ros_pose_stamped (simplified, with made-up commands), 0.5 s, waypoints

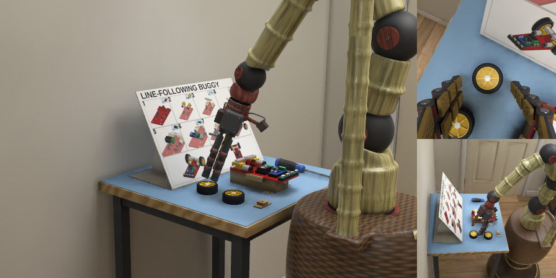R 438 64 70, 30 16 -94, 47 -88 0, 77. Camera -536 1262 534, 62 -75 -24, -77 -64 1
pose: {position: {x: 0.4385, y: 0.0639, z: 0.0705}, orientation: {x: -0.956, y: -0.237, z: -0.166, w: 0.042}}
gripper: {position: 0.0774}

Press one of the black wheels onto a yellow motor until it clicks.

pose: {position: {x: 0.4442, y: 0.0654, z: 0.0563}, orientation: {x: -0.956, y: -0.237, z: -0.166, w: 0.042}}
